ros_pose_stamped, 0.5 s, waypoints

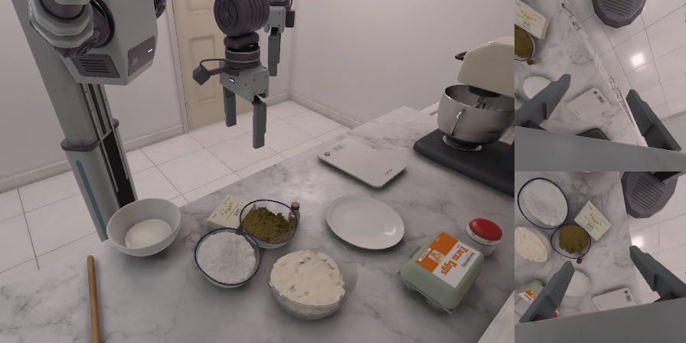R 468 -300 226, 0 1 -100, -66 75 1, 98. L 509 -52 291, 1 0 -100, 0 100 0, 99. Camera 564 -879 542, -9 81 -58, 99 12 1
right_pose: {position: {x: 0.4681, y: -0.2997, z: 0.2256}, orientation: {x: -0.350, y: 0.937, z: 0.005, w: 0.002}}
right_gripper: {position: 0.0980}
left_pose: {position: {x: 0.5089, y: -0.0525, z: 0.2906}, orientation: {x: -0.002, y: 1.000, z: -0.002, w: 0.003}}
left_gripper: {position: 0.0988}

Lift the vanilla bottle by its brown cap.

right_pose: {position: {x: 0.5293, y: -0.3131, z: 0.1781}, orientation: {x: -0.351, y: 0.937, z: 0.002, w: -0.001}}
right_gripper: {position: 0.0364}
left_pose: {position: {x: 0.5093, y: -0.0480, z: 0.2637}, orientation: {x: -0.194, y: 0.972, z: -0.115, w: 0.066}}
left_gripper: {position: 0.0502}
